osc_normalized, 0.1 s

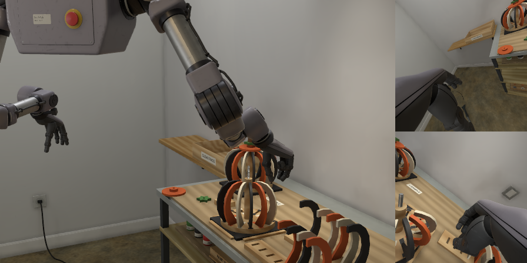R 303 -498 231, 5 -1 -100, 70 -71 4, 18, tips 15 30 124, 22 63 125, 5 64 126, -11 40 66, -27 38 59. L 372 324 259, 0 0 -100, -100 0 0, 96, tips 15 12 123, 26 -105 124, 5 -106 125, -16 -106 122, -40 -102 103. Base. Camera -1172 -693 697, 93 28 -21, 29 -96 0

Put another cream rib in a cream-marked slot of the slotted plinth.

[-0.044, -0.119, -0.025, -0.001, 0.008, -0.243, 0.62, 0.000, 0.000, 0.000, 0.000, 0.000, 0.000, 0.000, 0.000, 0.000, 0.000, 0.000, 0.000, 0.000, 0.000, 0.000, 0.000, 0.000, 0.000, 0.000, 0.000, 0.000, -1.00, 0.000, 0.000, 0.000, 0.000, 0.000, 0.000, 0.000, 0.000, 0.000, 0.000, 0.000, 0.000, 0.000, 0.000, 0.000, 0.000, 0.000, 0.000]
